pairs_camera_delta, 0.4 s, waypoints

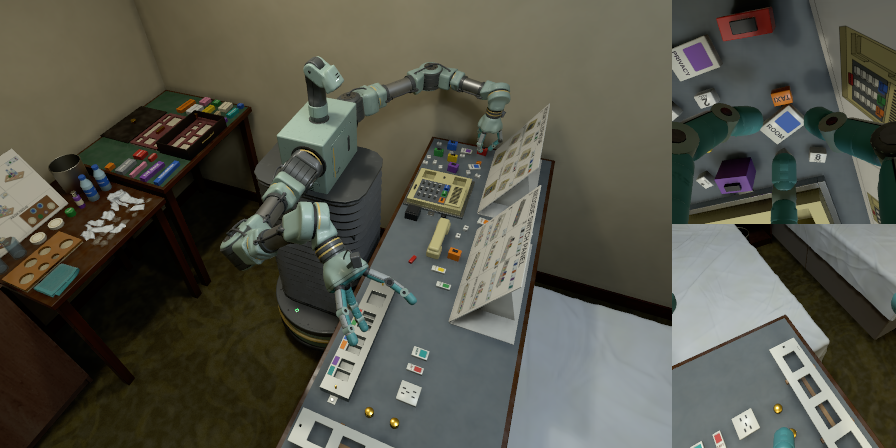R 77 190 851, 54 83 -17, -82 56 13, 142, tips 0 -82 147, 71 41 147, -71 41 147. L 614 -320 1793, 1 69 72, 97 17 -18, 33, tips 0 24 147, 21 -12 146, -21 -12 147. Base. Camera 1182, -6 -70 -71

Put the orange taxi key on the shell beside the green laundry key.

R: position x=+0 y=+0 z=+0 thumb thumb_x=+0 thumb_y=+0 thumb_z=+0 middle middle_x=+0 middle_y=+0 middle_z=+0 | L: position x=-1 y=+1 z=+4 rotation rx=+0.7 ry=+26.2 rz=+26.4 grip=+1 thumb thumb_x=+0 thumb_y=+1 thumb_z=+0 index index_x=+0 index_y=+0 index_z=+0 middle middle_x=+0 middle_y=+0 middle_z=+0 | base forward=+0 left=+0 turn_left=+0.0
